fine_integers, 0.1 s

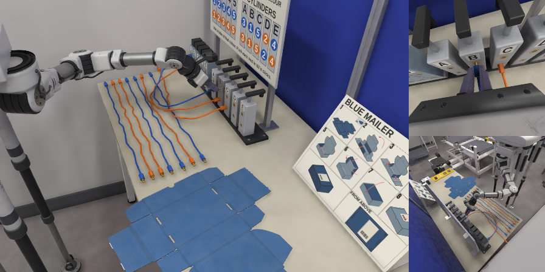R 886 153 116, 69 5 -72, 7 -100 0, 13. Base. Camera 447 -969 847, 26 73 -63, 94 -33 0
88575,15298,11613,-28861,-1002,-11611,1273,0,0,0

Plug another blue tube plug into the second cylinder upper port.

89503,15388,11607,-28826,-996,-11687,42,7,-1,-1
